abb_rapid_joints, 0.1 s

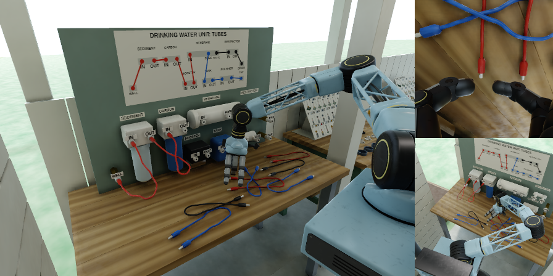R joints 60 75 73 113 -82 62 -85, 673 -68 57, 8 9 -99, -71 70 1, 26, tips 0 -26 158, 30 125 157, 0 23 160, -30 125 157. Torso joints 534. Base. Camera 8 627 636, 71 -58 -39, -64 -76 -3
MoveAbsJ [59.5,74.7,73.0,113.5,-82.2,61.8,-85.0], vmax, fine, tool0;
g_MoveTo 25.7;
Set_thumb [0.0,-25.7,157.8];
Set_index [30.3,124.9,156.8];
Set_middle [0.0,23.2,160.3];
Set_ring [-30.3,124.9,156.9];
Set_torso [534.2];
Set_base [0.0,0.0,0.0];

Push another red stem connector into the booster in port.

MoveAbsJ [59.6,75.3,70.9,114.1,-84.7,60.1,-84.1], vmax, fine, tool0;
g_MoveTo 26.0;
Set_thumb [0.0,-25.8,158.2];
Set_index [30.3,125.5,156.3];
Set_middle [0.0,23.1,160.4];
Set_ring [-30.3,124.3,156.4];
